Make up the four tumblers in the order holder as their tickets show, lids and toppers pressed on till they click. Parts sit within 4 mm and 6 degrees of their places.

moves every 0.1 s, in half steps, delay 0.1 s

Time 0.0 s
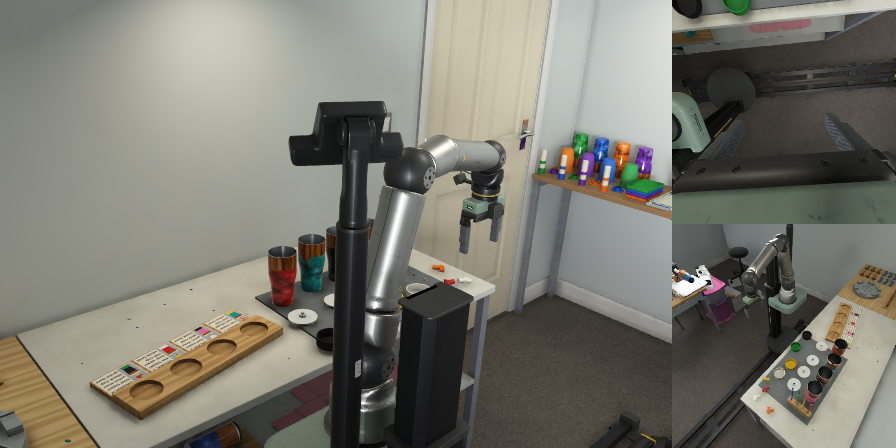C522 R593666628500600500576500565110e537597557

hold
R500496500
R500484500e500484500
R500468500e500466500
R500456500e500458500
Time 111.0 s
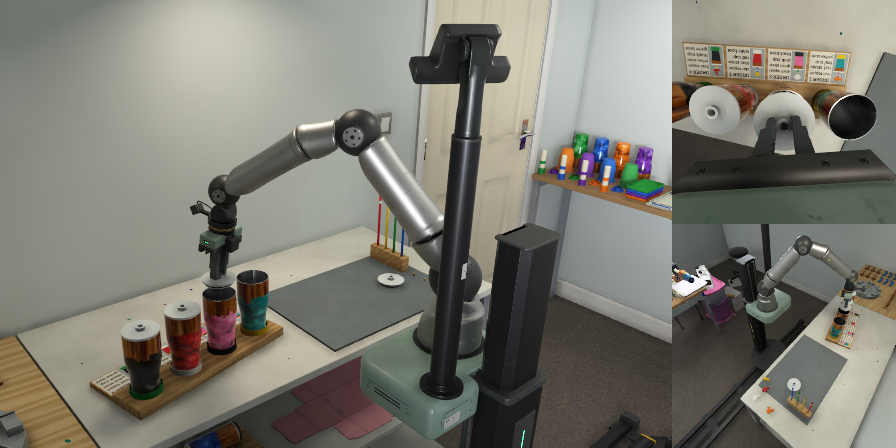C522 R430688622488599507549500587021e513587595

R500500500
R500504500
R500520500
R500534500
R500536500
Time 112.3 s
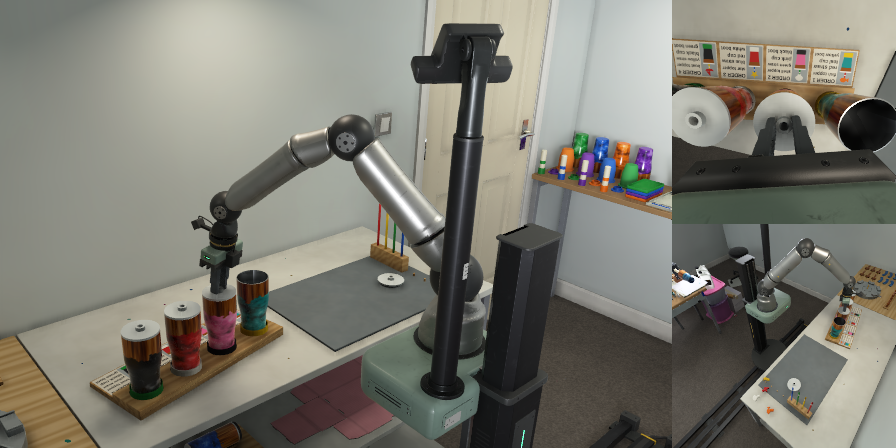C522 R430698622487599507549500587022e509590596

hold
hold
R500524500500500498509
R502508500
R502502500
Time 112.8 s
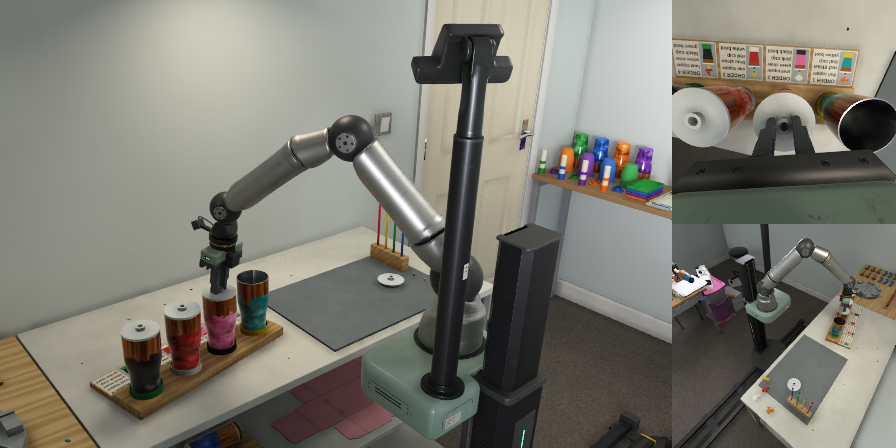C522 R430698622487599507549500587021e509590596

R502496500
R502490500
R500484500
hold
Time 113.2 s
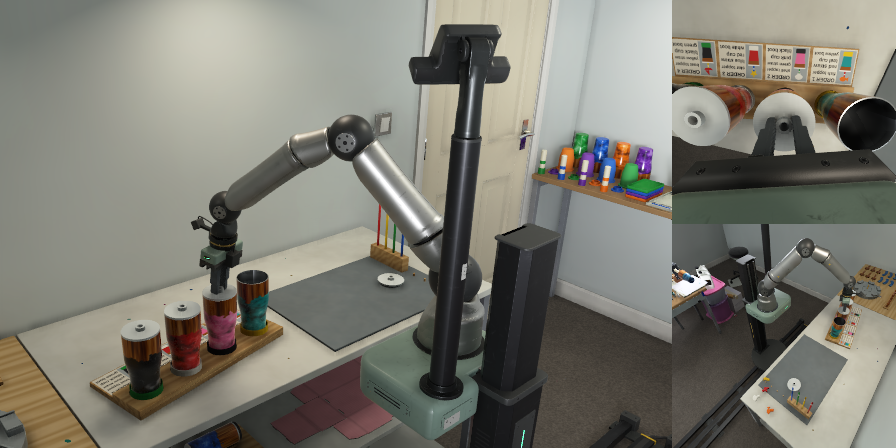C522 R430697622488599507549500587022e510589596

hold
R500498500
hold
hold
R500506500
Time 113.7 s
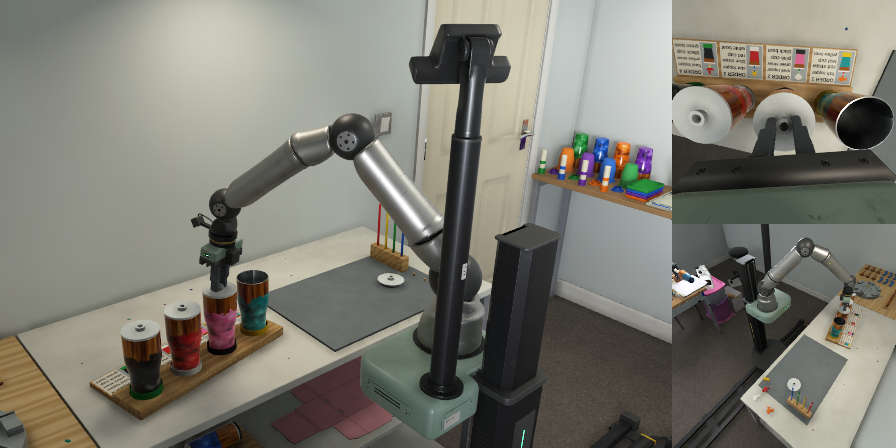C522 R430696622488599507549500587022e510589596

R500514500
R500512500
hold
hold
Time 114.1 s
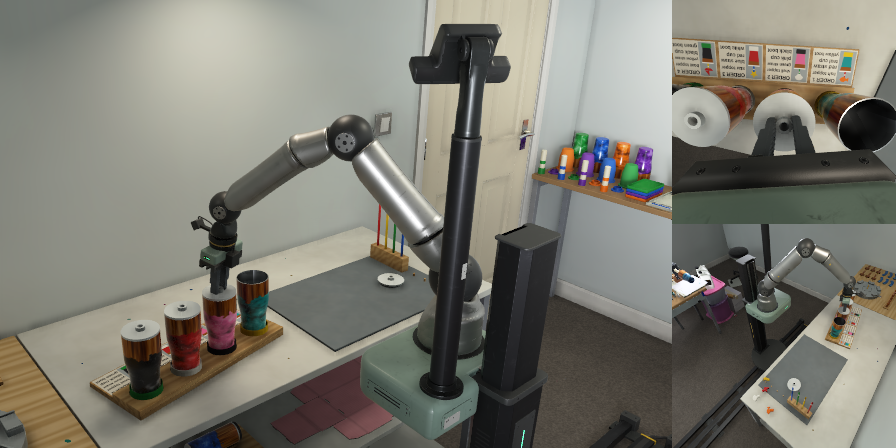C522 R430698622488599507549500587022e509590596

hold
R502502500500500500518
hold
hold
hold
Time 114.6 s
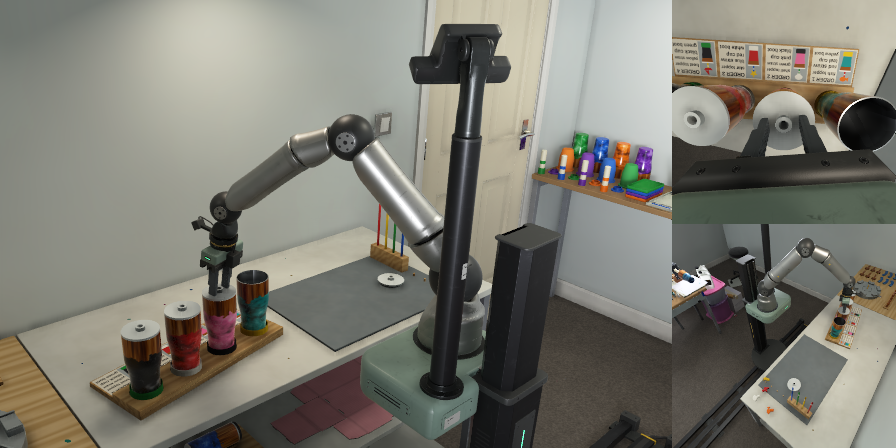C522 R430698622488599507549500587040e510590596

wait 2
R500472502
R506444507
R528432525
R550438545500502500500
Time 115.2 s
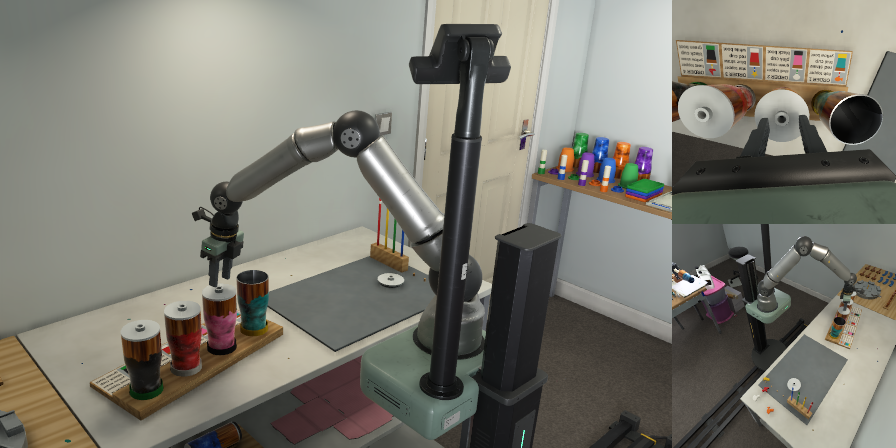C522 R432688624487599507549500587040e515586596

R570462561500508498500
R577488568500514500500
R580508572500514500500
R582516573500512500500
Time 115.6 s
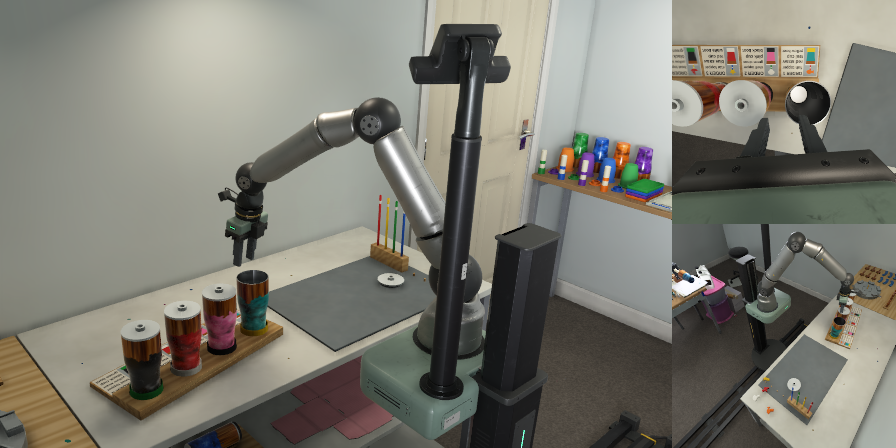C522 R447683636488599508555500583040e523581598

R580522572500510500500
R580524572500510498503
R580524572500510498500
R580522572500510500500
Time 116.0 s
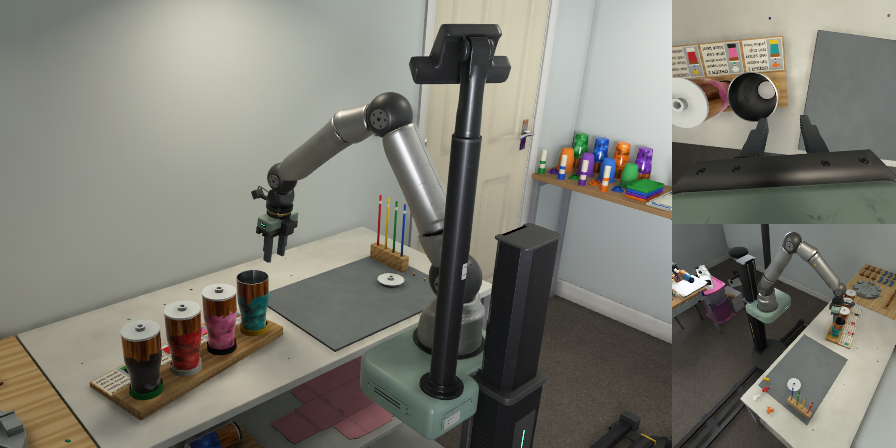C522 R465688652489599509562500579043e530579602

R581522569500510500500
R579524570500510500500
R578524572500510500500
R580524572500510500500
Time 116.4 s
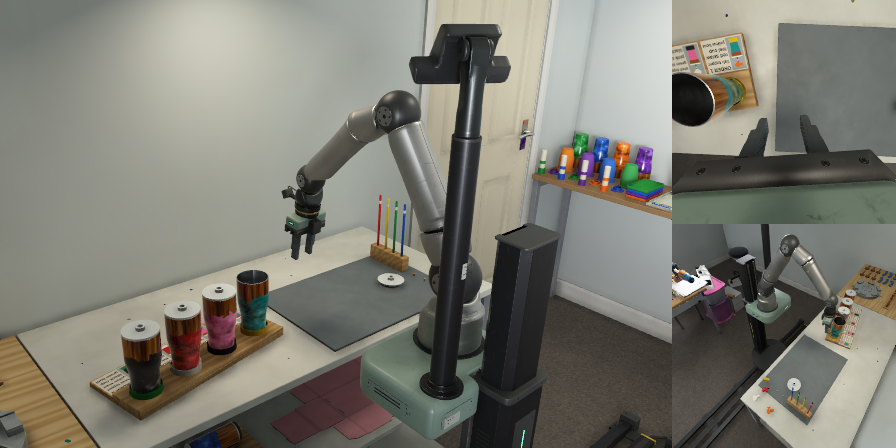C522 R485694670489599509568500573043e537579611

R581524569500510500500
R580522572502510500500
R580522572502510500500
R579524570500510500500
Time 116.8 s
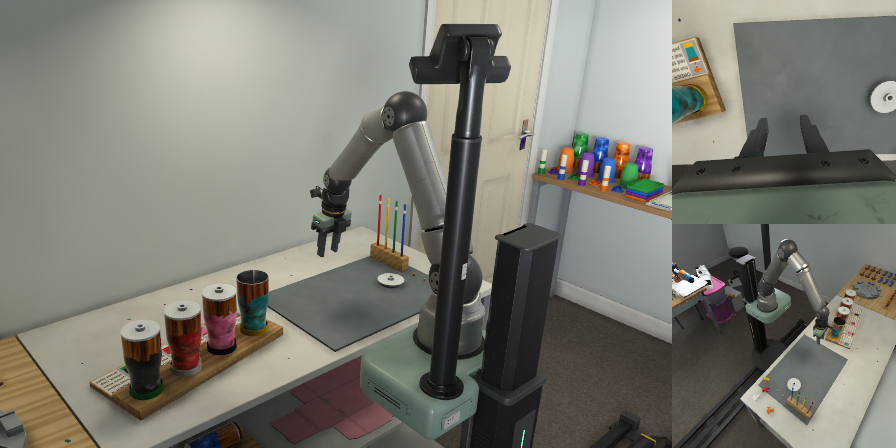C522 R503699686490599511574500568043e541582620

R580522572500510500500
R580522572500510500500
R579524570500510500500
R579524570500510500500
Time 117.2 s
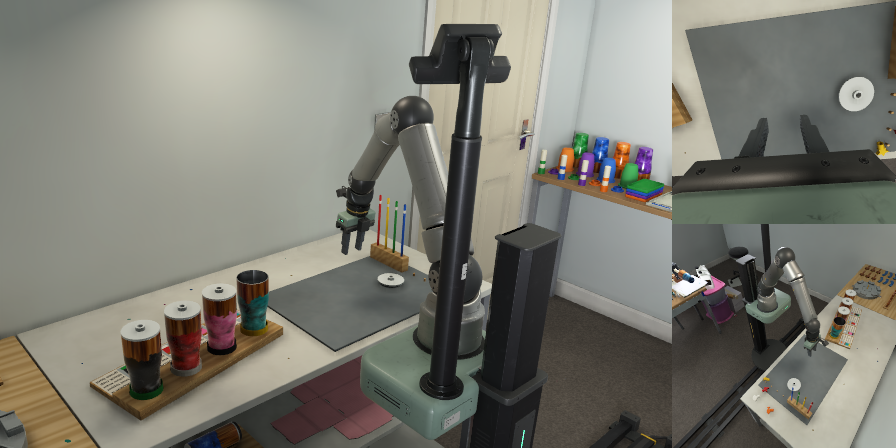C522 R520704702491599511579501562043e547587631

R579524570502512498500
R579528570502512498500
R575536568500512500500
R574546565500512500500
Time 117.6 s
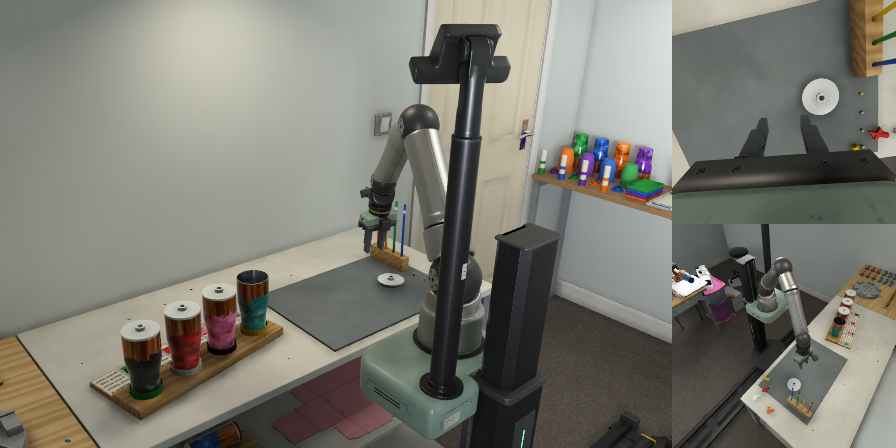C522 R538711717493599511584500554043e553595642

R564560556502508500500
R552572547502504500500
R532568528
R513554512
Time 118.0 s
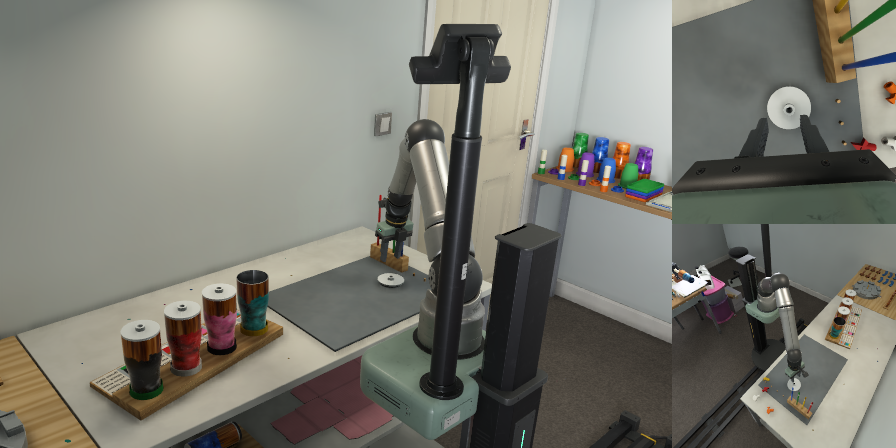C522 R550726727493599512586500551043e558607653

R503528504
hold
hold
hold
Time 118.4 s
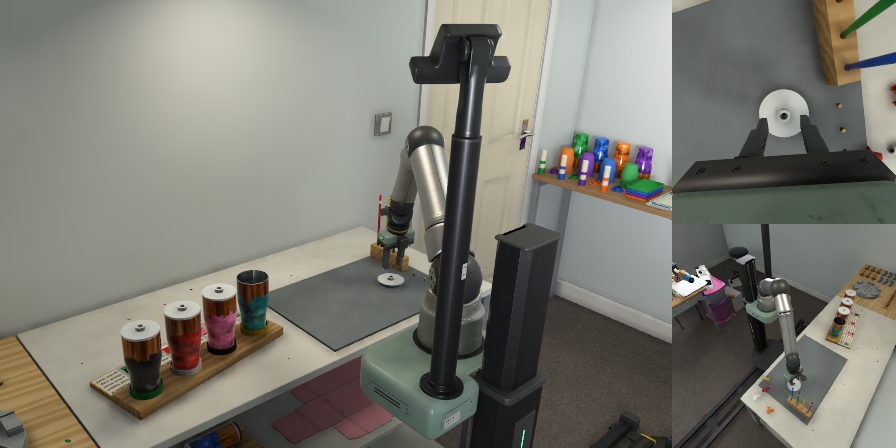C522 R550729727493599512586500551043e558609654

R498524500
R500546500
R500552502
R500540500
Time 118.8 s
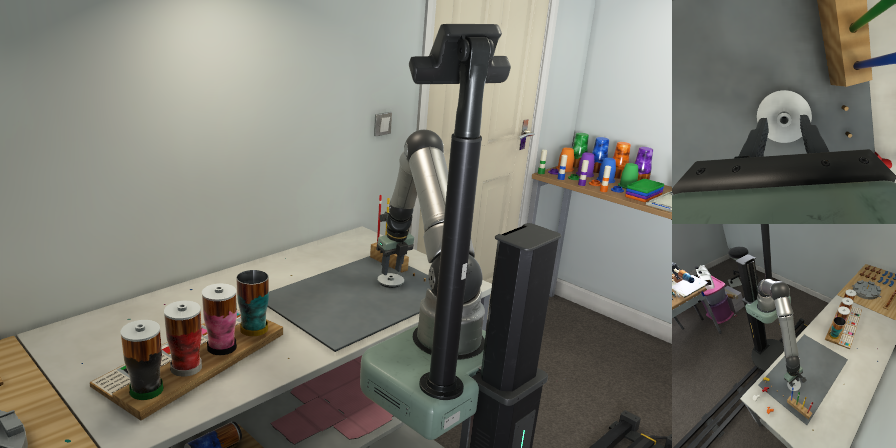C522 R550737728493599512586500551043e558614658

R500522500
R500508500
hold
R500500500500500500460
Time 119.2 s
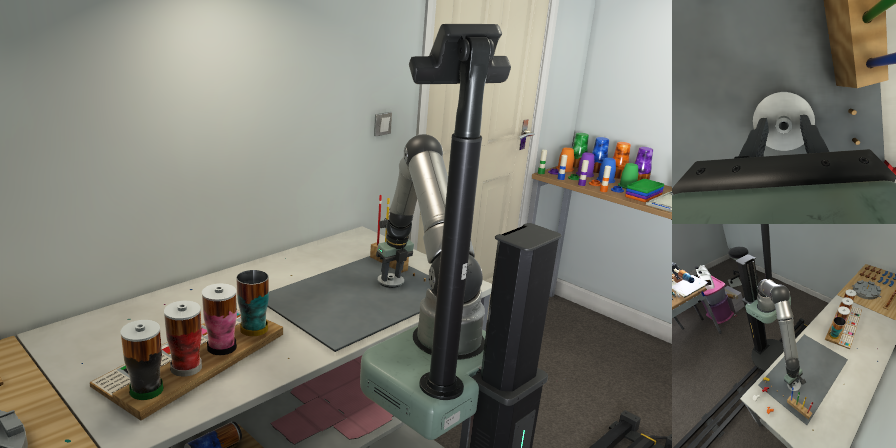C522 R550740727493599512586499551043e558616659

R500498500500500500460
R500498500500500500472
hold
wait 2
R498474498
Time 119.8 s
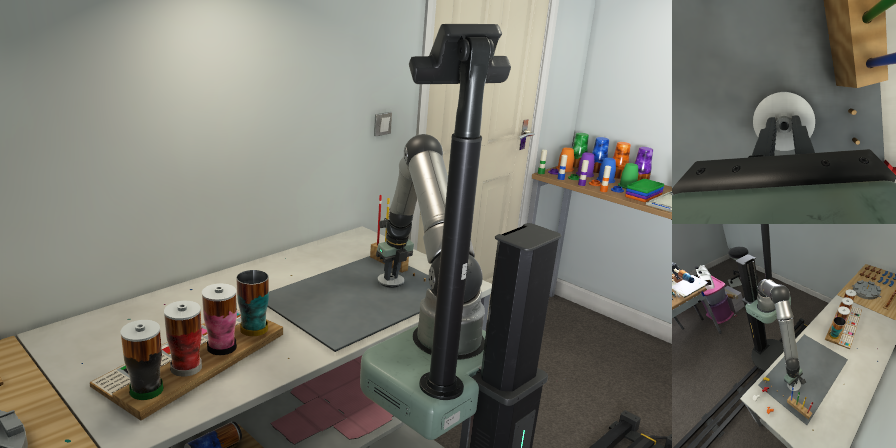C522 R550740727493599512586499551021e558615659

R493446495
R478426482
R461420467
R446426456498496500500
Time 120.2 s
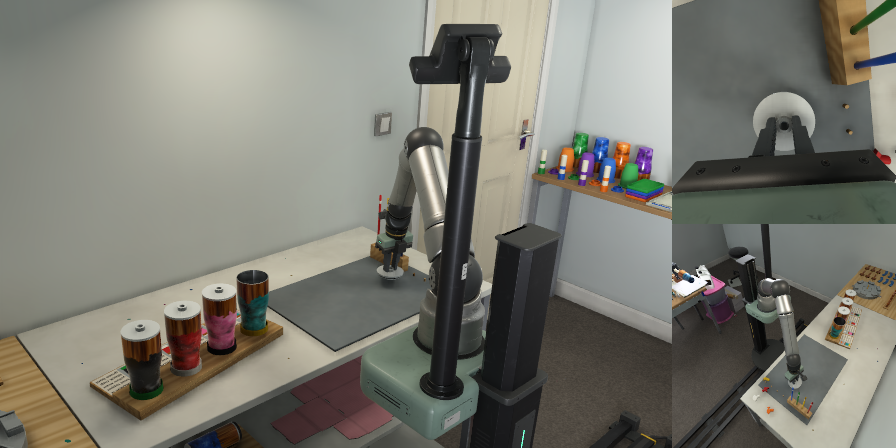C522 R546727725493599513586499551021e556604651

R436440448498490500500
R429454443500490500500
R424460438500492500500
R422464436500492500500e461464449
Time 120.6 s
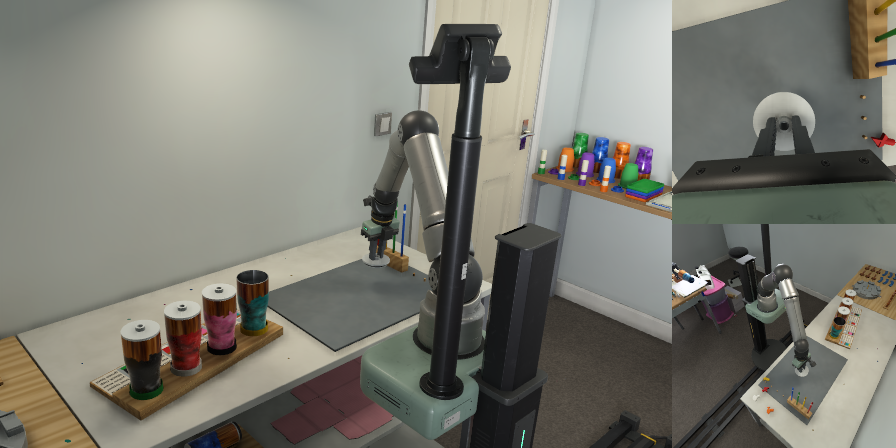C522 R534716715492599512583500555021e551596643

R422468438500492500500e461468451
R424468438498492500500e468472451
R424466438498492500500e474474452
R424466438500492500500
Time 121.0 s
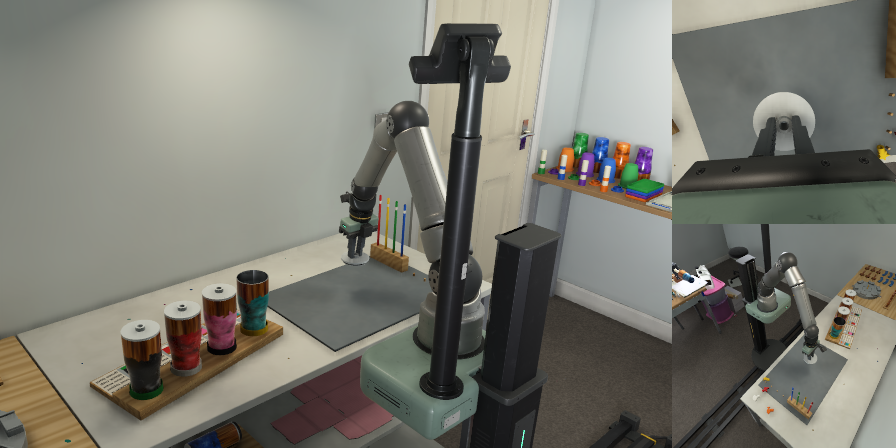C522 R517708701492599511580500560021e543588631

R424468438500492500500
R424468436500494500500
R422466438500494500500
R422468438498492500500
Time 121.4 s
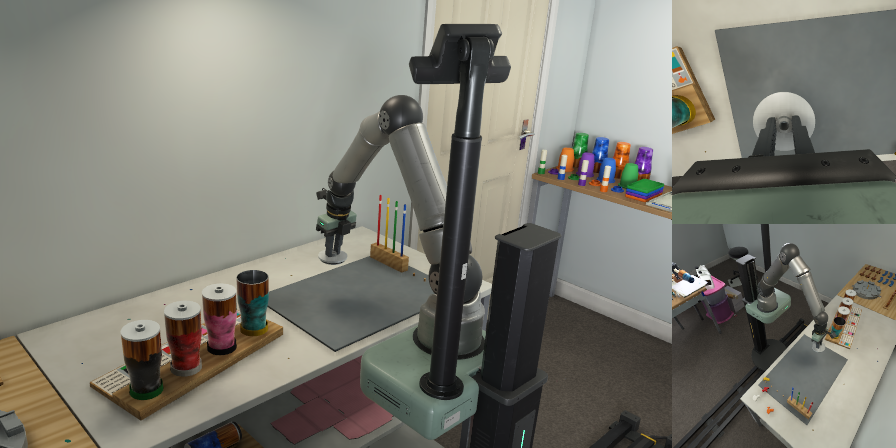C522 R497700685491599511576499565021e537582618

R424468438498492500500
R422468438500492500500
R422466436500492500500
R422468438500492500500
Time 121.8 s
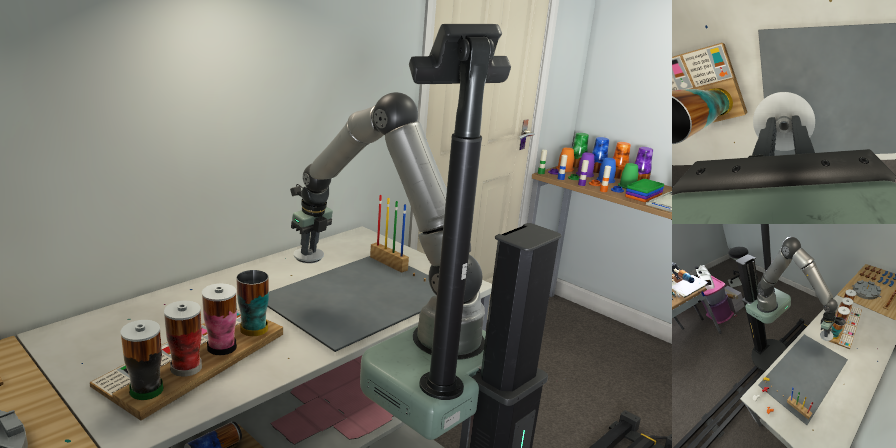C522 R480692671491599510572500570021e533580609

R424468438500492500500
R424468436500492500500
R422470436500492502500
R422480438498490502500
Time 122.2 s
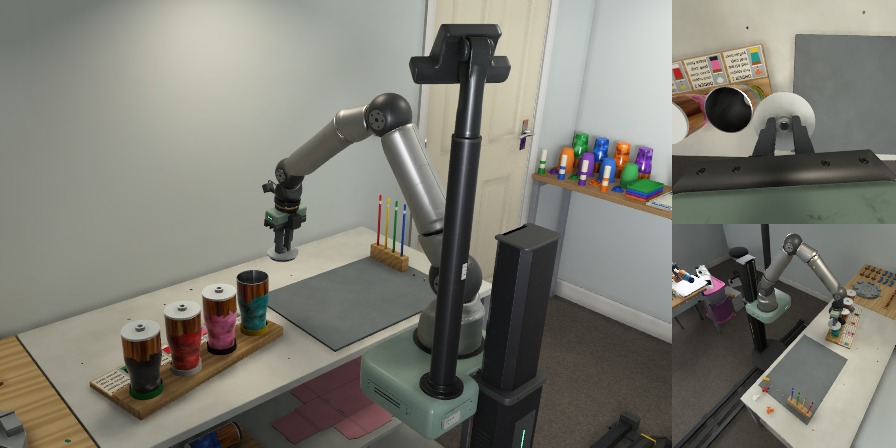C522 R465686659490599510568499573021e530579604

R427494439498492500500
R446514456500496500500
R471528475
R488520492
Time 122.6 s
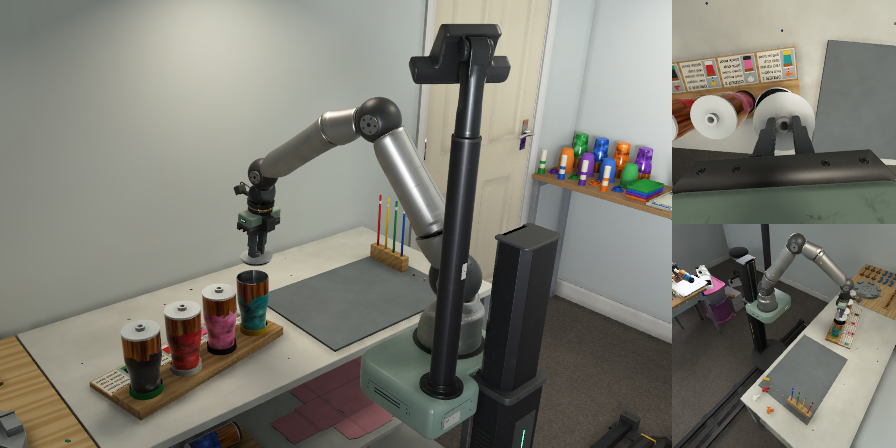C522 R449686646489599509564500577021e522582601

hold
R500500500
hold
hold
hold
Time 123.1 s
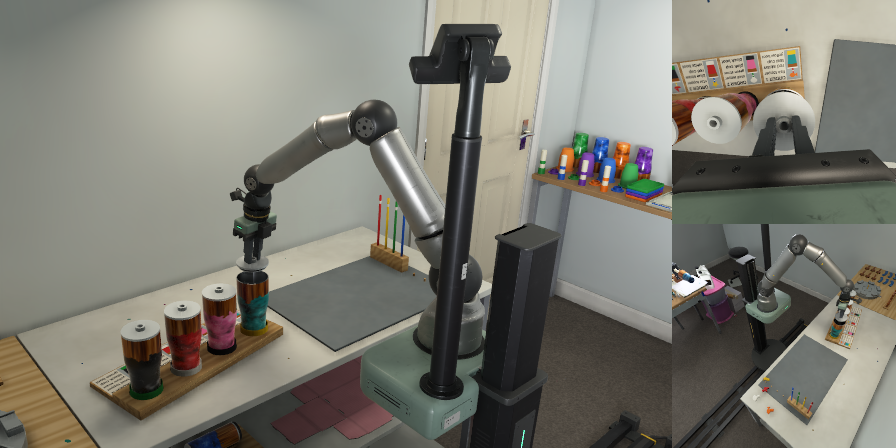C522 R448688645489599509564500577021e522583601

R500518500
R500536500
R500538500
R500528500
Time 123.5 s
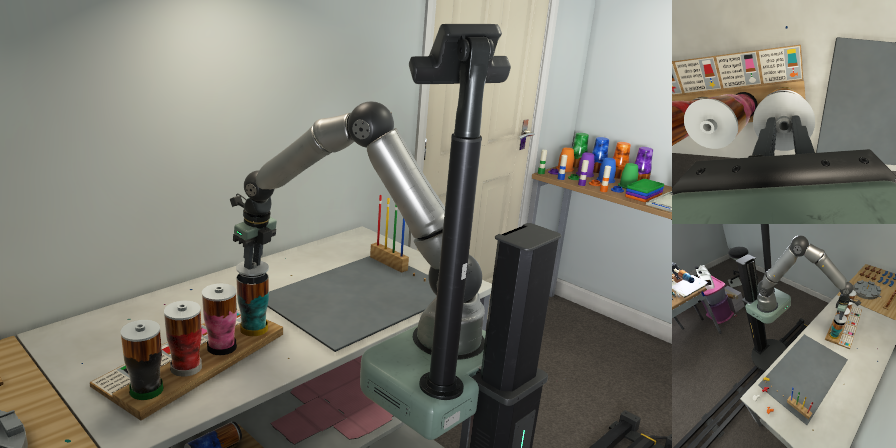C522 R449693645489599509564500577021e520584602

R500520500
R500518500
R500522500
R498526500
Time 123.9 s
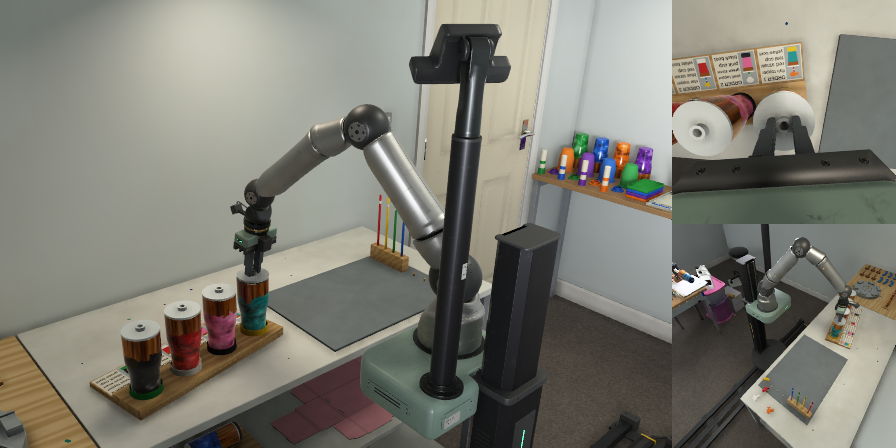C522 R448697645489599509564500577021e518586603

R500530500
R500540500
R500540500
hold
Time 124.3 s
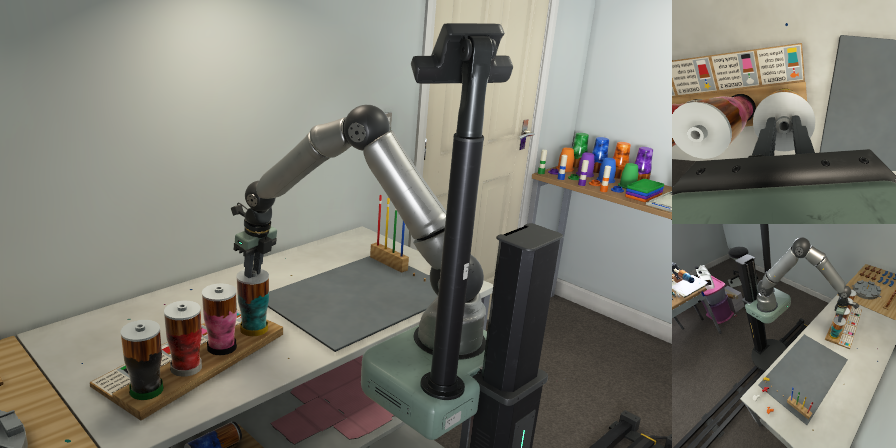C522 R448698645488599510564500577021e517586603

hold
R500524500497498496509
R502508500
R502502500
R500496500500500500500
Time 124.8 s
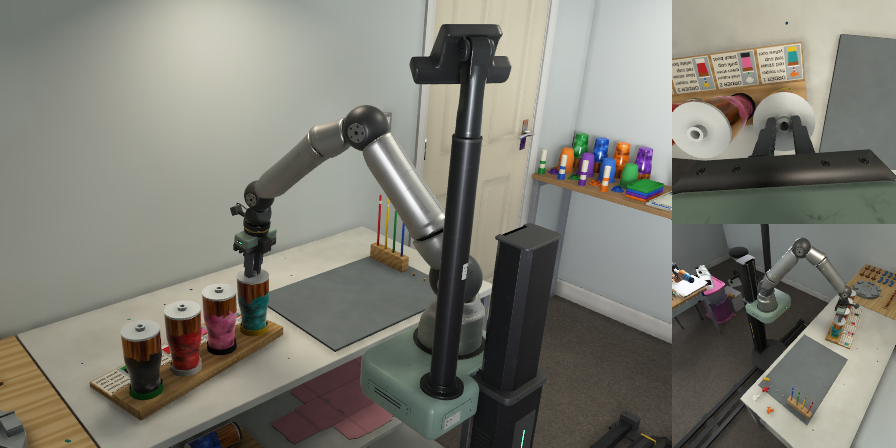C522 R448698645489599509564500577022e518586603

R500490500
R500484500
hold
R500494500
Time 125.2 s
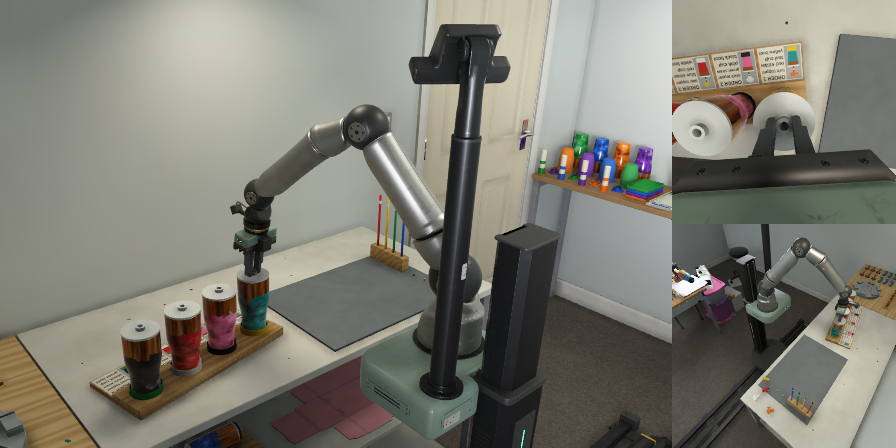C522 R449696645489599509564500577022e519585603

hold
hold
R500506500
R500514500
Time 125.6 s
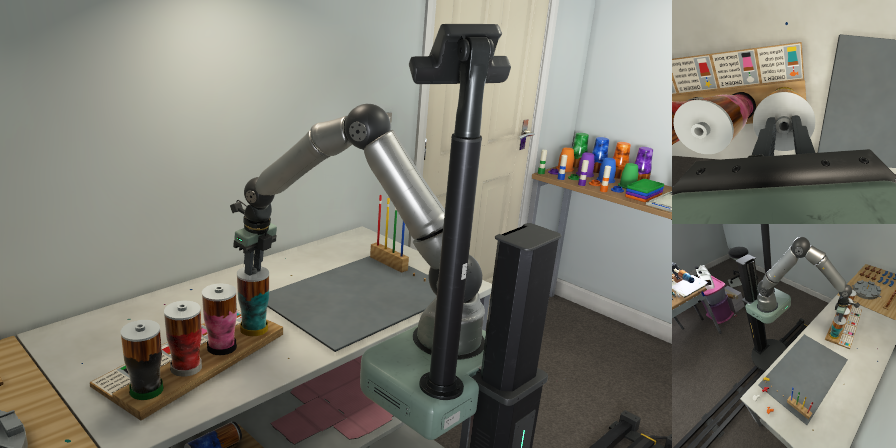C522 R449696645489599509564500577022e518585603

R502512498
hold
R502500500
R500500500
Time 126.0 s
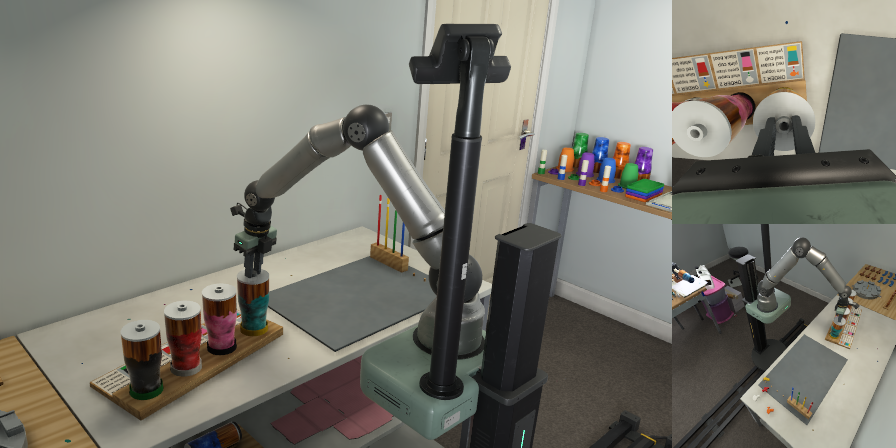C522 R449698645489599509564500577022e518586603

R500502500500500500519
hold
hold
hold
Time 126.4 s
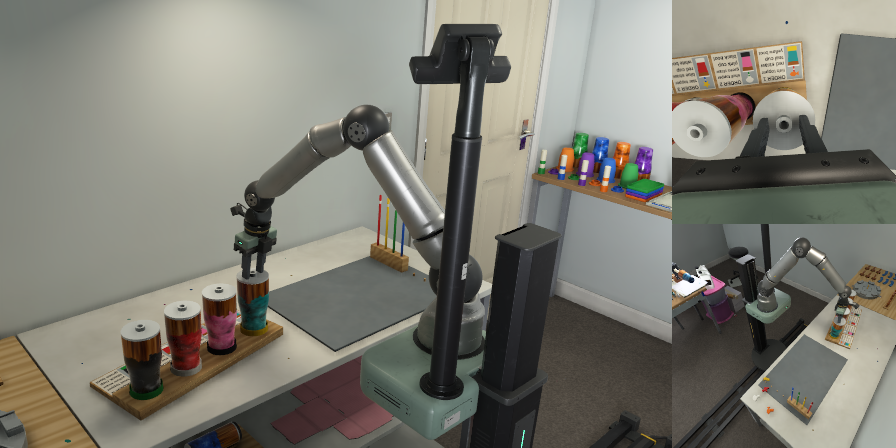C522 R449698645489599509564500577041e518586603

hold
hold
R503476504
R509450513
R530442537502502502500
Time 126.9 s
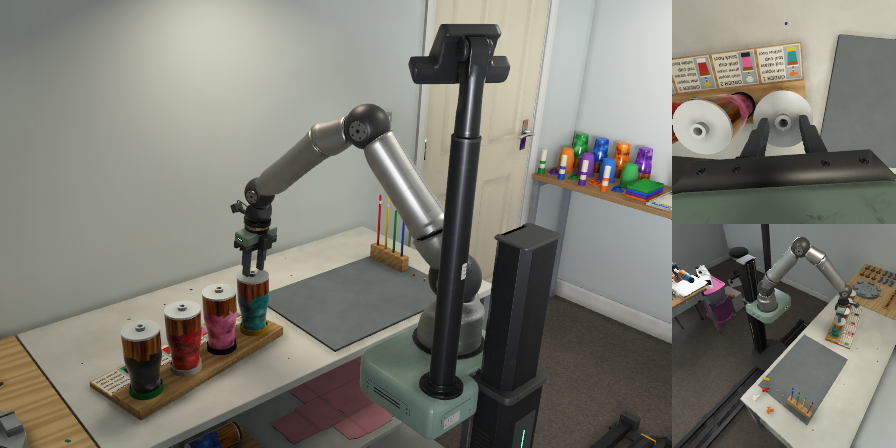C522 R449694646489599509564500577041e519585603

R549452561502506502497
R560466576502510502500
R563478581505512503500
R566484583505512505500
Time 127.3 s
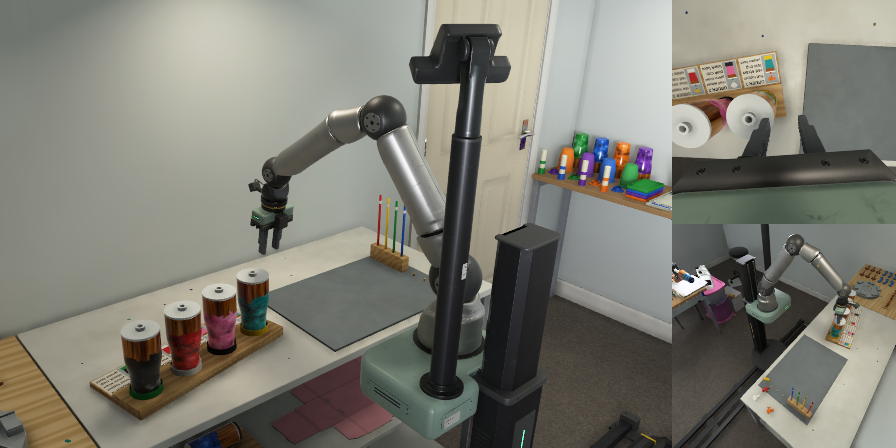C522 R460685659488599512568499574038e527581604

R566488583505510503500
R566490585505510503500
R566492583505510503500
R566492583505510503500
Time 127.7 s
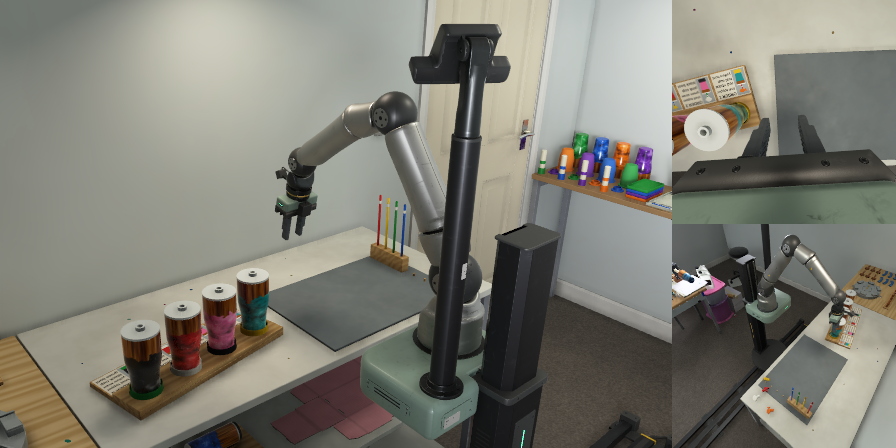C522 R477682680486598517574499567038e535579610

R566492583505510503497
R566492583505510503500
R566490583507510503500
R566492583507512503500
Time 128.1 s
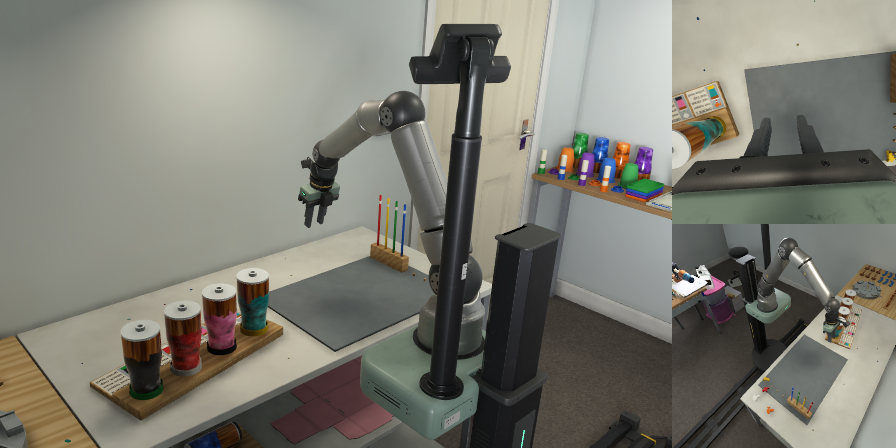C522 R491680699485597522579498561035e540581617

R566492583505512503500
R566492583505510503500
R568492582505510503497
R566492583505510503500
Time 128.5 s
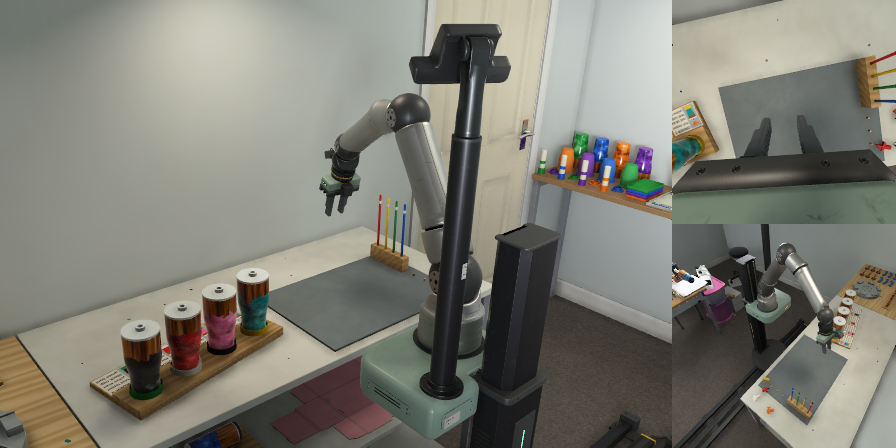C522 R506678717485595526584498554031e544584625

R566492583505510503500
R566492583505510503500
R568490582505510503500
R566490583505510503500
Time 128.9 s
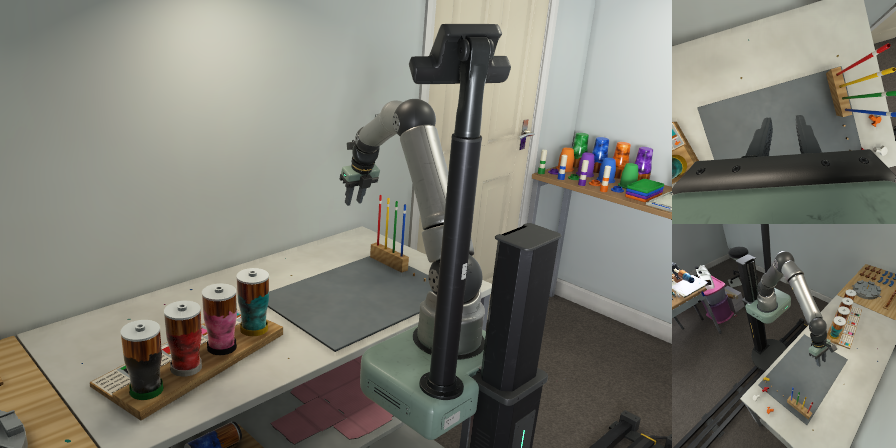C522 R519676733485594530587499549032e548588632

R566492583505510503497
R566492583507510503500
R566492583507512503500
R566496583507512505500
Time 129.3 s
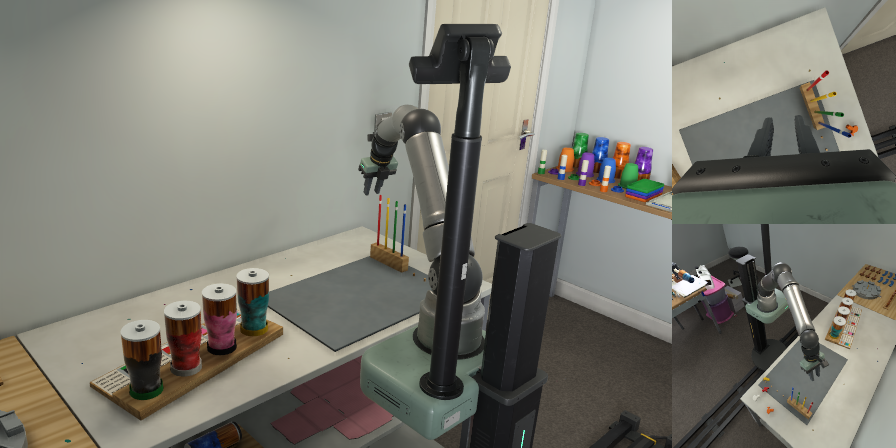C522 R536674754486593535592499540029e554599646

R563500579507512505500
R551506561
R533510540
R515508522
